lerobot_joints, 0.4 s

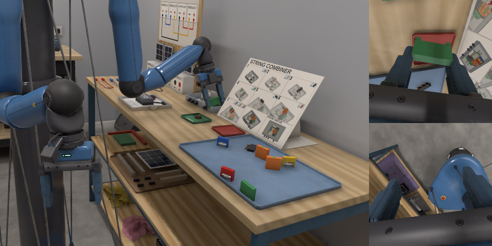R joints 11 -13 127 0 -107 -138, 359 -268 54, 11 -2 -99, -79 -61 -8, 94. L joints 62 0 123 16 -109 -96, 306 515 112, 33 6 -94, 61 75 26, 51. Torso joints 762. Base. Camera 888 -737 472, -47 82 -32, 85 52 8
{"right_j1.pos": 10.8, "right_j2.pos": -13.4, "right_j3.pos": 126.7, "right_j4.pos": 0.0, "right_j5.pos": -106.7, "right_j6.pos": -138.0, "right_grip.pos": 100, "left_j1.pos": 62.0, "left_j2.pos": -0.1, "left_j3.pos": 122.5, "left_j4.pos": 16.2, "left_j5.pos": -109.3, "left_j6.pos": -95.7, "left_grip.pos": 54, "t1.pos": 761.6, "forward.pos": 0.0, "left.pos": 0.0, "turn_left.pos": 0.0}

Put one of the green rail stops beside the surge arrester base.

{"right_j1.pos": 10.7, "right_j2.pos": -13.5, "right_j3.pos": 126.7, "right_j4.pos": 0.0, "right_j5.pos": -106.7, "right_j6.pos": -138.0, "right_grip.pos": 100, "left_j1.pos": 74.5, "left_j2.pos": 10.8, "left_j3.pos": 109.0, "left_j4.pos": 15.1, "left_j5.pos": -108.6, "left_j6.pos": -102.6, "left_grip.pos": 43, "t1.pos": 761.6, "forward.pos": 0.0, "left.pos": 0.0, "turn_left.pos": 0.0}
